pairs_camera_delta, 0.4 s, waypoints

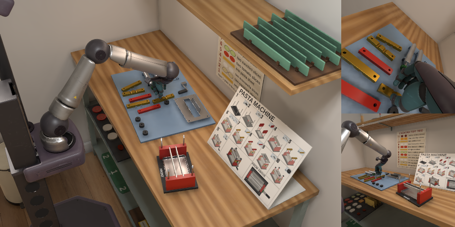R -59 -95 2011, 1 76 65, -43 -58 69, 18, tips 15 31 124, 21 63 125, 4 63 125, -12 63 121, -28 66 109. Base. Camera 1290, -1 -76 -65

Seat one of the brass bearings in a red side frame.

position x=+0 y=+22 z=+18 rotation rx=+0.0 ry=+0.0 rz=+0.1 grip=+13 thumb thumb_x=+0 thumb_y=-7 thumb_z=+0 index index_x=+0 index_y=+5 index_z=+0 middle middle_x=+0 middle_y=+5 middle_z=+0 ring ring_x=+0 ring_y=+7 ring_z=+0 little little_x=+0 little_y=+5 little_z=+0 | base forward=-1 left=+0 turn_left=+0.0
